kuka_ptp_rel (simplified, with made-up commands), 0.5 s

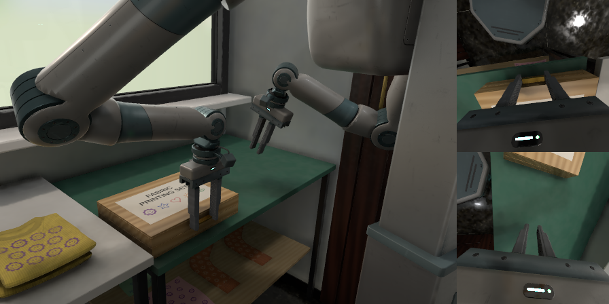R joints 17 14 -41 117 14 -101 119, 512 -68 149, 33 10 -94, 89 29 34, 22. L joints 32 47 -84 124 35 -81 97, 332 219 48, 3 1 -100, -31 95 0, 60. Torso joints 856. Base. Camera -350 562 502, 81 -49 -33, -51 -86 3

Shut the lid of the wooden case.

L: PTP_REL {A1 0.06, A2 0.04, A3 0.01, A4 0.15, A5 0.04, A6 -0.10, A7 0.05}
L: GRIP(81.9)
